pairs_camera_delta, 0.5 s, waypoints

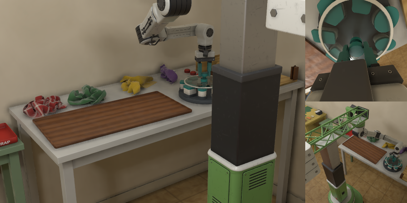R 271 -146 2235, 2 93 37, 99 -6 10, 38. Base. Camera 810, -3 -93 -37

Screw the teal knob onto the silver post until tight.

position x=-1 y=-1 z=+0 rotation rx=+1.5 ry=+58.0 rz=+22.9 grip=-11 | base forward=+0 left=+0 turn_left=+0.0
